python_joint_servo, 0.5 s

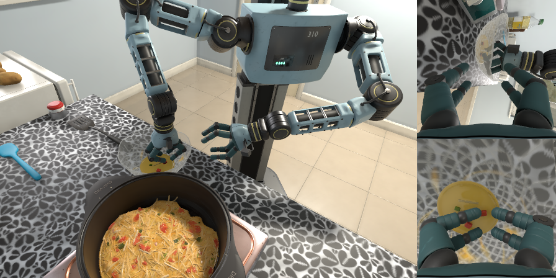R joints 30 114 -74 129 -100 45 96, 241 -444 24, -1 0 -100, -30 96 0, 13, tips 19 -15 109, 19 15 110, -19 15 109, -19 -14 109. L joints 66 -3 -104 89 -103 12 -13, 273 -300 104, -15 -90 -41, -7 -40 91, 57, tips 19 37 131, 19 -37 131, -19 -37 131, -19 37 131. Torso joints 658. Camera 881 -424 635, -76 15 -63, 15 99 4
right.servo_j([0.524, 1.984, -1.294, 2.253, -1.754, 0.794, 1.677])
right.gripper.move(0.013)
right.move_thumb(0.019, -0.015, 0.109)
right.move_index(0.019, 0.015, 0.110)
right.move_middle(-0.019, 0.015, 0.109)
right.move_ring(-0.019, -0.014, 0.109)
left.servo_j([1.149, -0.046, -1.810, 1.549, -1.793, 0.217, -0.220])
left.gripper.move(0.057)
left.move_thumb(0.019, 0.037, 0.131)
left.move_index(0.019, -0.037, 0.131)
left.move_middle(-0.019, -0.037, 0.131)
left.move_ring(-0.019, 0.037, 0.131)
torso.move(0.658)

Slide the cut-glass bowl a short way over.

right.servo_j([0.516, 1.983, -1.295, 2.308, -1.809, 0.798, 1.753])
right.gripper.move(0.014)
right.move_index(0.019, 0.015, 0.109)
right.move_ring(-0.019, -0.015, 0.109)
left.servo_j([1.148, -0.046, -1.809, 1.549, -1.796, 0.218, -0.218])
